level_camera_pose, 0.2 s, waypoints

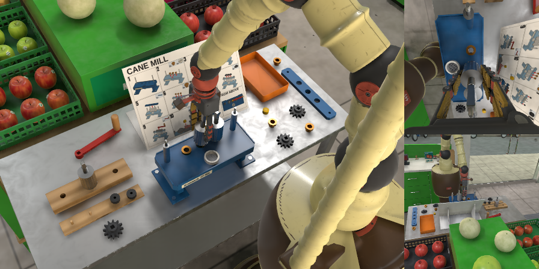R 34 1057 811, 0 100 -1, -52 0 85, 49. Base. Camera 1233, 3 80 60, 100 -3 0
R509764453500600499448500585049 B500500500

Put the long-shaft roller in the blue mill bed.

R508765453500600500447500585039
